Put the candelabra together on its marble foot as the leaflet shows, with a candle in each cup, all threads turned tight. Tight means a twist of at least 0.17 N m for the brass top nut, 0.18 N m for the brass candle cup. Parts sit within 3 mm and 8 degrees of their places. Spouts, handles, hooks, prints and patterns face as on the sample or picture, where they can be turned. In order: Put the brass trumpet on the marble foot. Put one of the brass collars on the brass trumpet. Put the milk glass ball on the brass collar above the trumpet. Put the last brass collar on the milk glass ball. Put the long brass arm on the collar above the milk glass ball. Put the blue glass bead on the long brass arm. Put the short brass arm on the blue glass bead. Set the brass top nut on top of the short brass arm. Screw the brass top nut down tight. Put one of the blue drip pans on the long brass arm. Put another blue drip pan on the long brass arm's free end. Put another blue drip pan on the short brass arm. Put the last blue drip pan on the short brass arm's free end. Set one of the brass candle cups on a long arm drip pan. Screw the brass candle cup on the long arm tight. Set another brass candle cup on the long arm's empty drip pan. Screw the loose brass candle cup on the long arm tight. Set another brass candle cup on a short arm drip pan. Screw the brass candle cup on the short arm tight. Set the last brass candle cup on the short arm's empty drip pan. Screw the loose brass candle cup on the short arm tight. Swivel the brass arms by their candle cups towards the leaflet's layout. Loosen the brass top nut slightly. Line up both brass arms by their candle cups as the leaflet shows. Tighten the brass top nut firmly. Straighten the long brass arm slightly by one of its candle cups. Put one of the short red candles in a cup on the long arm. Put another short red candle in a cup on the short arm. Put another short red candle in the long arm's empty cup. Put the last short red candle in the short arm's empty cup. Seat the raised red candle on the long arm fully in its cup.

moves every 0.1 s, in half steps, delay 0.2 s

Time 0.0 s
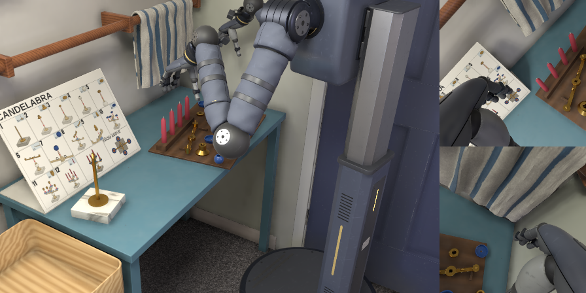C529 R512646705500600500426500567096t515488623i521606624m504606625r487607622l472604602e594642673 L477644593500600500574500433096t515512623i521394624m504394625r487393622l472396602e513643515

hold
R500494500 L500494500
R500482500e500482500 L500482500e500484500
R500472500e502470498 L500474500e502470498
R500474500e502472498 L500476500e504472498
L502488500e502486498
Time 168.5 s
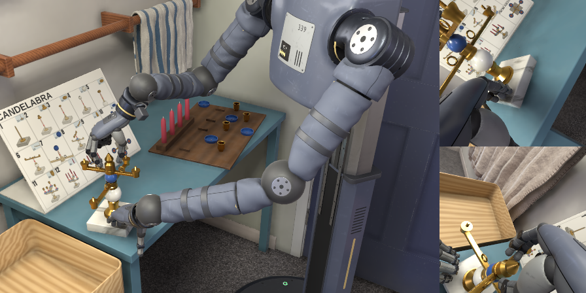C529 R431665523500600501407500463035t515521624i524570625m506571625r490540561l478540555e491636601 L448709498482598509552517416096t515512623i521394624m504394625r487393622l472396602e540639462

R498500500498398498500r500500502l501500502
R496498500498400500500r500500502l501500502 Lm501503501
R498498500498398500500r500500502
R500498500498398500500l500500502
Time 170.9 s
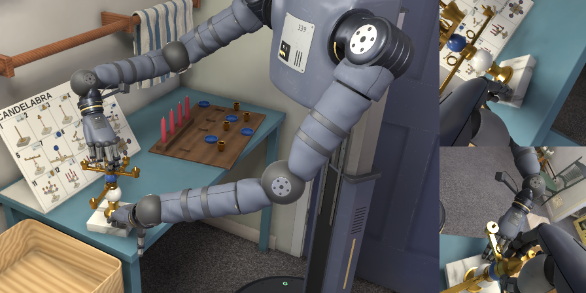C529 R431667523500600500550500414024t515527625i524566625m507565625r490540566l479539560e471617598 L448709498482598509552517416096t515512623i521394624m504394625r487393622l472396602e540639462

R500502500500502500500t501511497i499497499m499497498r500500499l500500499
Rt502520495i499494498m499493497r500500497l500500497 Lm501503501
R500500500500502500500t502523493i499491497m499491496l501500497
R500500500500518500500i499490497m500491496r500500497
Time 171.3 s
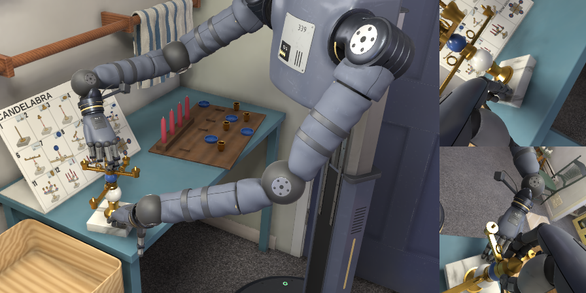C529 R432667523500600500549500413020t515528624i524564625m506563625r490540565l479539559e471618598 L448709498482598509552517416096t515512623i521394624m504393625r487393622l472396602e540639462

R500500500500538500500i498489497m500490496r500500497l501501498
R500500500500546500500l501500498
R500500500500544500500t503522493r500500497l500500498 Lm501502501
R500500498500528500500r500500497l500500498
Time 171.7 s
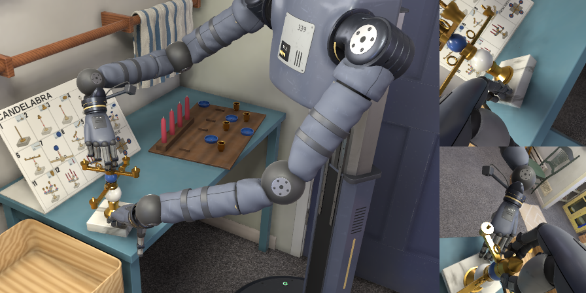C529 R431667523500600500536500407018t515529624i524564625m506562625r490540562l479539556e473619601 L448709498482598509552517416096t515512623i521394624m504394625r487393622l472396602e540639462

hold
Rr499501498l500501498
hold
R500500500500504500500 Lm500502501
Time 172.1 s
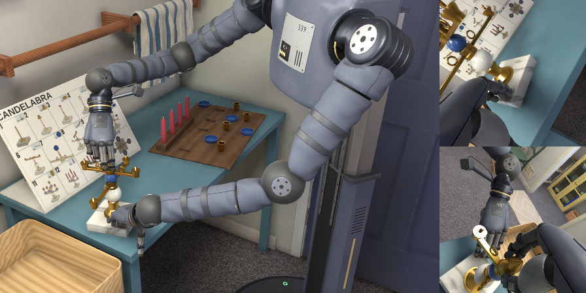C529 R431667523500600500515500401018t514529624i524563625m506562625r491540559l479540553e476620606 L448709498482598509552517416096t515512623i521394624m504394625r487393622l472396602e540639462

R500500500500520500500r500501498l500501499
R500500500500538500500
R500500500500546500500
R500500500500544500500r500502499l500501499
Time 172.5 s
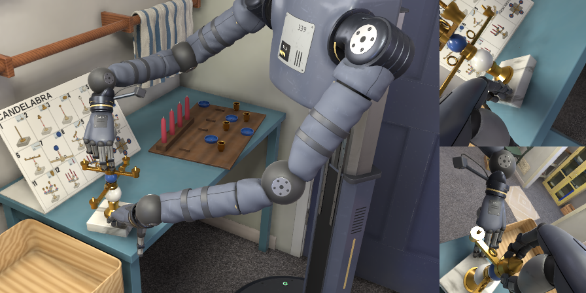C529 R431667523500600500505500400018t514529624i524563625m506562625r490541557l478541552e477621607 L448709498482598509552517416096t515512623i521394624m504394625r487393622l472396602e540639462

R500500498500528500500
hold
hold
R498500498500520500500
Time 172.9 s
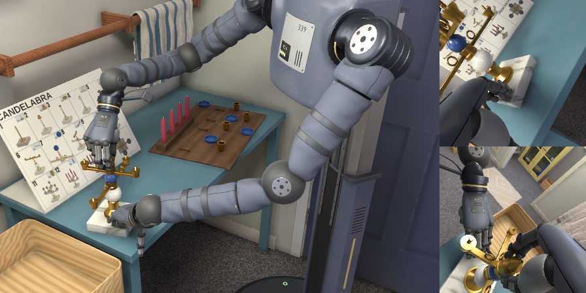C529 R431667523500600500479500402018t514529624i524563625m506562625r490543556l478542551e480622611 L448709498482598509552517416096t515512623i521394624m504394625r487393622l472396602e540639462

R498500500500540500500
R500500500500548500500
R498500498500546500500
R498498498500528500500
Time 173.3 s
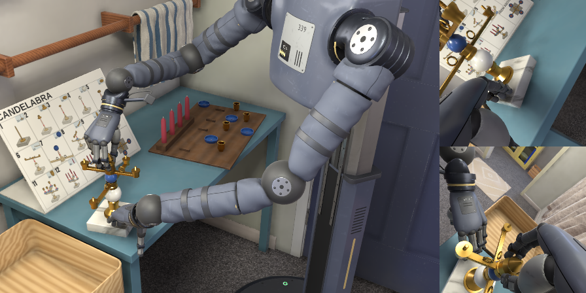C529 R431667523500600500460500408018t514529624i524563625m506562625r490543556l478542551e482623612 L448709498482598509552517416096t515512623i521394624m504394625r487393622l472396602e540639462

hold
hold
R500500498500520500500
R500500500500540500500 Lm501501500
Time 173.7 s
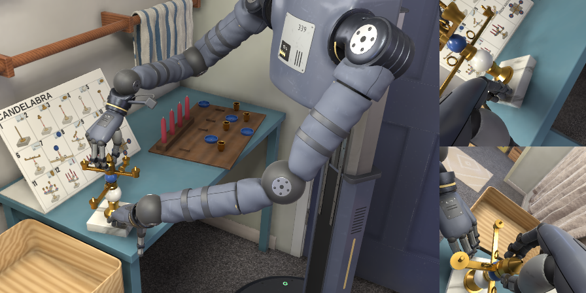C529 R431667523500600500445500417018t514529625i523563625m506562625r490543556l478542551e484626612 L448709498482598509552517416096t515512623i521394624m504394625r487393622l472396602e540639462

R500500500500546500500t505522492
R498500498502544500500
R498500498502528500500
R500498498500510500500
